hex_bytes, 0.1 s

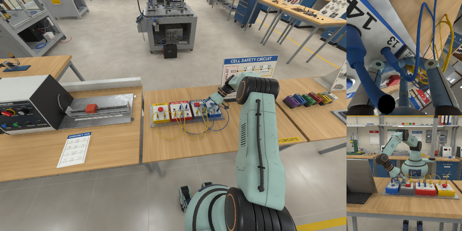R 228 655 515, -59 74 -31, -66 -67 -35, 3, tips 0 -6 141, 11 4 143, -11 4 143. Base. Camera 716, 0 81 59, 100 0 0

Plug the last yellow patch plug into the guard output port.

8008117EE800800800FFF8007CA8168428228347B3826826800800800
